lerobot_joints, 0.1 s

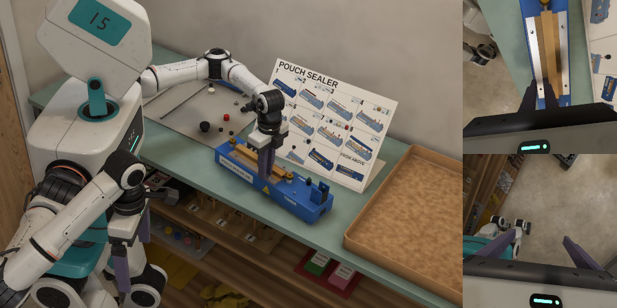R joints 160 78 -117 125 -53 116 -127, 260 -340 265, 0 0 -100, 0 -100 0, 128. L joints 86 46 -79 99 -92 98 19, 475 224 75, 0 0 -100, 56 83 0, 17. Torso joints 343. Base. Camera 581 -1134 1250, -12 77 -63, 98 18 3
{"right_j1.pos": 160.1, "right_j2.pos": 77.8, "right_j3.pos": -116.7, "right_j4.pos": 125.0, "right_j5.pos": -52.7, "right_j6.pos": 115.7, "right_j7.pos": -127.5, "right_grip.pos": 100, "left_j1.pos": 85.6, "left_j2.pos": 45.8, "left_j3.pos": -79.4, "left_j4.pos": 99.2, "left_j5.pos": -92.0, "left_j6.pos": 97.8, "left_j7.pos": 19.2, "left_grip.pos": 13, "t1.pos": 343.2, "forward.pos": 0.0, "left.pos": 0.0, "turn_left.pos": 0.0}

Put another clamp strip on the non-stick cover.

{"right_j1.pos": 160.1, "right_j2.pos": 77.8, "right_j3.pos": -116.7, "right_j4.pos": 124.9, "right_j5.pos": -52.7, "right_j6.pos": 115.7, "right_j7.pos": -127.5, "right_grip.pos": 100, "left_j1.pos": 85.5, "left_j2.pos": 45.8, "left_j3.pos": -79.5, "left_j4.pos": 99.2, "left_j5.pos": -92.1, "left_j6.pos": 97.7, "left_j7.pos": 19.2, "left_grip.pos": 25, "t1.pos": 343.1, "forward.pos": 0.0, "left.pos": 0.1, "turn_left.pos": 0.0}
